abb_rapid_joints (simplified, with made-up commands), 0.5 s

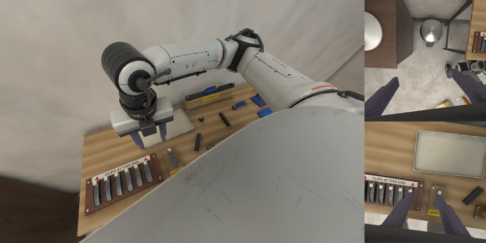R joints 87 29 -79 124 -92 99 106, 347 -75 955, 9 1 -100, -19 -98 -3, 60. L joints 16 121 -4 99 122 -98 6, 323 493 1125, 0 0 -100, 0 -100 0, 128. Torso joints 349. Base. Head -35 52. Camera 132 -43 1311, 50 -35 -79, -57 -82 0
T_ROB_R: MoveAbsJ [87.3,29.1,-79.4,124.3,-92.2,98.7,105.6], v10, fine, tool0;
T_ROB_R: g_MoveTo 59.9;
T_ROB_L: MoveAbsJ [15.5,121.4,-3.8,99.0,122.3,-97.6,5.7], v10, fine, tool0;
T_ROB_L: g_MoveTo 128.0;
Set_torso [349.3];
Set_base [0.0,0.0,0.0];
Set_head [-34.9,52.1];

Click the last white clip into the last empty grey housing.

T_ROB_R: MoveAbsJ [86.2,33.8,-78.1,122.6,-87.4,99.6,99.9], v60, fine, tool0;
T_ROB_L: MoveAbsJ [15.5,121.5,-3.8,99.0,122.3,-97.5,5.8], v10, fine, tool0;
Set_base [-0.1,0.0,0.0];
